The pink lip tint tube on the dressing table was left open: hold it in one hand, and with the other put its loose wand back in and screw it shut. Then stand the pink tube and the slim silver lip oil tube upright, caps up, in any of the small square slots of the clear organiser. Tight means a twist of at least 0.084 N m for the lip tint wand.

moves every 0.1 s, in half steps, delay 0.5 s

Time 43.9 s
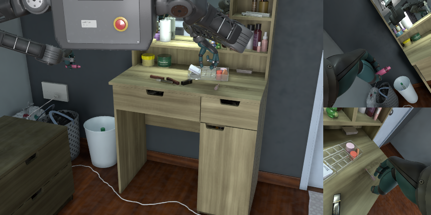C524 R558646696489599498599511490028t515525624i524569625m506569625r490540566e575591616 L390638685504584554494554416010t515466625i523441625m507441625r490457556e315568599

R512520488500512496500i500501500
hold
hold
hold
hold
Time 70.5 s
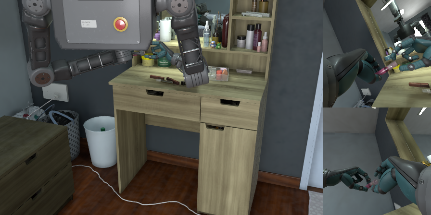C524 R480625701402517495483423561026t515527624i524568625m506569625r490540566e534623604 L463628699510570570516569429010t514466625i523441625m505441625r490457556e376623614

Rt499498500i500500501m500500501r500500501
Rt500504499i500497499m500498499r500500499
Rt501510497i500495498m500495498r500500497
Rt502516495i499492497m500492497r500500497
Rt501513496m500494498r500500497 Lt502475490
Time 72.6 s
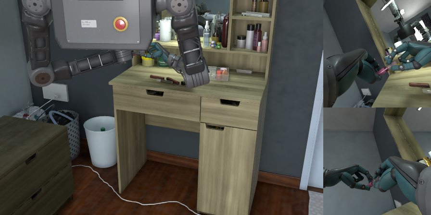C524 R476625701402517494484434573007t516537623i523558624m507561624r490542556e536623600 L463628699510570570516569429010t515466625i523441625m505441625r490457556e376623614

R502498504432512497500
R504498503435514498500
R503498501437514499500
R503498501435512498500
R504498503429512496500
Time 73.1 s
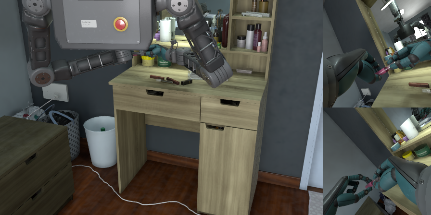C524 R476625701402518494493497600007t515537623i523558624m507561624r490542556e560614597 L463628699511570570516569429010t514466625i523441625m505441625r490457556e376623614

R504498505425514496500
R503498505416516495500e500466551
R503500505404518494500
R503500505397518493500t503515495m499491497r500501499
R502500504395518494500
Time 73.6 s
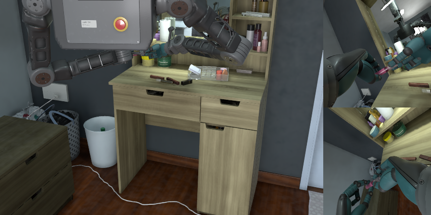C524 R476625701402517494503551586007t515537623i523558624m507561624r490542556e575597608 L463628699511570570516569429010t514466625i523441625m505441625r490457556e376623614

R501498502396518496500
R501498502396518496500
R501498502403516495500e448484564
R500498500414514496500t503516494i499493498m499490496
R500498500430510498500
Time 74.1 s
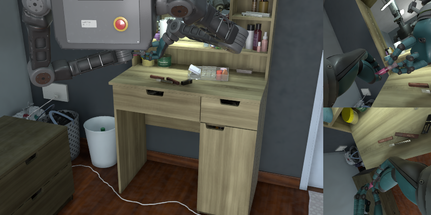C524 R476625702402517495516596521007t515538623i523558624m506561625r490543556e571590623 L463628699511570570516569429010t514466625i523441625m505441625r490457556e377623614

R502498499446508499500t502513495i499494498m500492496e464490532
R500498500467504500500t501505499i499498499m501497499
Rt500499500i500501500m501501500
Rt500497500i500503500m500503500
Ri500504500m500503500
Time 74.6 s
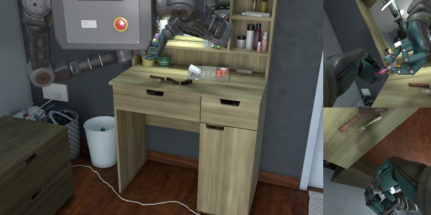C524 R476625702402518495518583446007t515538623i524558625m505561625r490543555e559588637 L463628699511570570516569429010t514466625i523441625m505441625r490457556e377623614

hold
Rt500499500
hold
R499498498503500501500t500494500i500504500m500504500r500499501
R506498499528496502500t500491501i500506500m500506500r500498505
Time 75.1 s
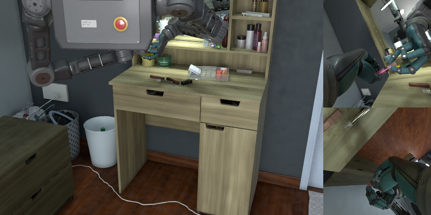C524 R476625702402518494517574435013t515535623i524560625m506564625r490543555e556586639 L463628699510570570516569429010t514466624i523441625m505441625r490457556e376623614

R516498501559490503500t500492501i500506501m500504500r500497506
R524496500577486504500t500495501r500498507
R527496501581484504500t500497500i500502500r500499505e563496446
R529496500581484504500r500500504
R528496502581484504500t500499500
R520496500581486504500
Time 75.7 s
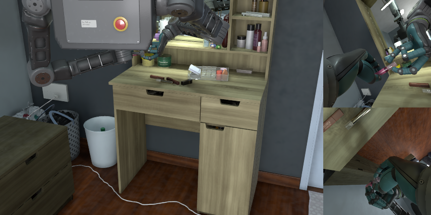C524 R477625702402517495517581445025t515528624i523567625m506569625r490542558e561587636 L463628699510570570516569429010t514466624i523441625m505441625r490457556e376623614

R509498500582486505500
R500500500582486505500
R500500500580486504500
R499500498580486505500
R499500498581486504500
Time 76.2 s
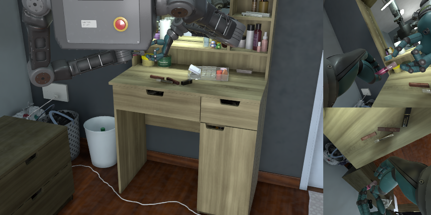C524 R484624702402518494517598513031t515524624i523569625m506570625r490540565e574587621 L463628699511570570516569429010t514466624i523441625m505441625r490457556e376623614

R497502499580486505500
R496500500575486504500e451582443
R497502499573486505500e419606436
R499504498573486505500
R499504498573486505500
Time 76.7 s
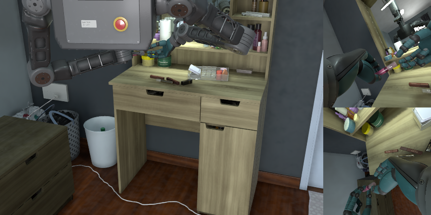C524 R484624702402517494507565575031t515524624i523569625m506570625r490540566e578593608 L463628699511570570516569429010t514466624i523441625m505441625r490457556e376623614

R498500501577486504500
R496500500581486504500
R496500500584484505500
R497500499582484505500
R500498500582484505500
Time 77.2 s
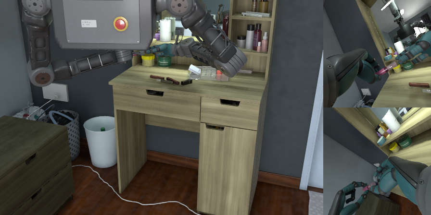C524 R484624702402517494495506600031t515524624i523569625m506570625r490540566e561614595 L463628699510570570516569429010t514466624i523441625m505441625r490457556e376623614

R500498500568488503500
R498498501538494502500
hold
L501500497499500498500
hold
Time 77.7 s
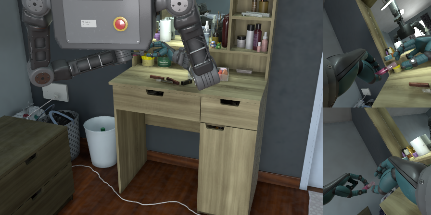C524 R484624702402517494485440579031t515524624i523570625m506570625r490540566e538622601 L463628699510570570516569429010t514466624i523441625m505441625r490457556e376623614

hold
R496504497
R490506494i500501500 Lt503476490m500512494
R481508493t500505499i500499500m500498499
R474506497t500503500i500497500m500497500
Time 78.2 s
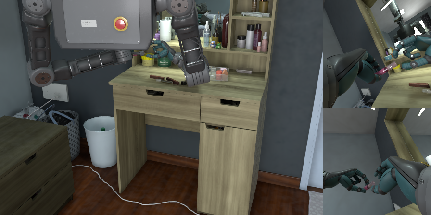C524 R484624702402517495484423562031t515524624i523570625m506570625r490540566e536622605 L463628699511570570516568429010t514466624i523441625m505441625r490457556e376623614

R472504498t500504500i500499500m500498500e496502497
R477504498t500501500i500498500m500498500e504500498
R484504499t500502500e504500498
R487502500t501509498i500495499m500496499r500500498
Rt500501500i501500500m500500501r500500501
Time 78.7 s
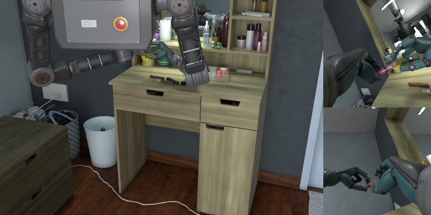C524 R481625701402517494483423562027t515527624i523569625m506568625r490540566e534623604 L463628699511570570516568429010t514466624i523441625m506441625r490457556e376623614

Rt500507498i500497499m500497499r500500499
Rt501512497i499494499m500494498r500500497
Rt501511497i499494499r500500497
R500500500t501511496i499495499m500495498r500500497
Rt501510496i499495498m500495498r500500497
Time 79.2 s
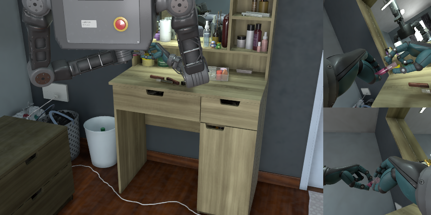C524 R476626701402517494483423562017t516533623i524565625m506565625r490540565e534623604 L463628699511570570516568429010t514466624i523441625m506441625r490457556e376623614

Rt501512496i499493498m499494498 L500502500
Rr500501497
Rr500501497
Rt501513495m500494498
Ri499493498r500501498 L500500500
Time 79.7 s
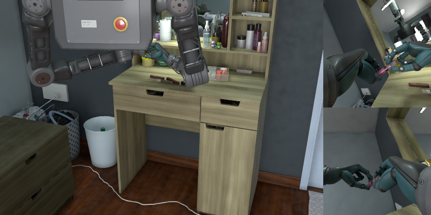C524 R476626701402517494483423562008t516538622i523562624m506561623r490540561e534623604 L463628699511570570517568429010t515466624i523441625m506441625r490457556e376623614

hold
Rr500501499
Rm500493498r500501499
hold
R500500500479504499500
R500500500454510497500
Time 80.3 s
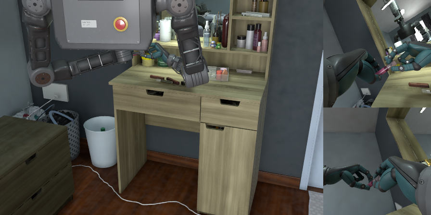C524 R476626701402517494483423562007t516538622i523561624m506560624r490542556e534623604 L463628699511570570517568429010t515466624i523441625m506441625r490457556e376623614

R501500497429514496500 Lm500510496
R501498497414516496500e582484453
R502498499414516496500
R503496501421516497500
R501496502428514497500e615430523
R501496502432512497500
R505498502437512497500
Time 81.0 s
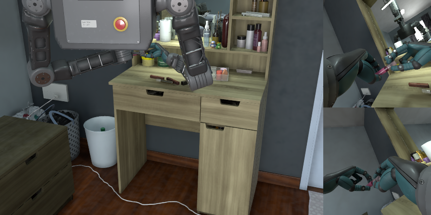C524 R476626701402517495487450585007t515538622i523560624m506560624r490543556e543622595 L463628699511570570516568429010t515466624i523441625m506441625r490457556e376623614

R504498503439512498500
R503498501437512499500
R504496503433514498500
R504496503430514498500
R502498504420514495500
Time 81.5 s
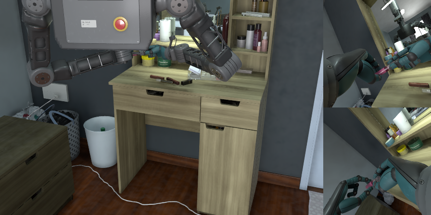C524 R476625701402517494496513599007t515538622i523560624m506560624r490543556e569605601 L463628699511570570517568429010t515466624i523441625m507441625r490457556e376623614

R500498504408516497500e490472558
R501496506399518497500
R503496505396518496500
R502496504395518494500
R499498503394518495500
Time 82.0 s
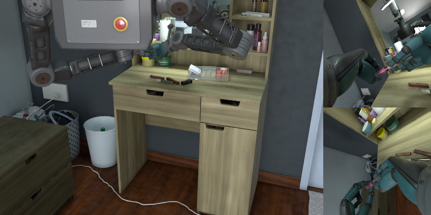C524 R476625701402517495507564577008t515538622i523560624m506560624r490543556e576593612 L463628699511570570516568429010t515466624i523441625m507441625r490457556e377623614

R499498503401516496500 Lt501476491m499511495
R501496502411514498500t502514495i499493498m500492496
R501496502427512499500e452492545
R500498500440510500500
R500498500461506501500
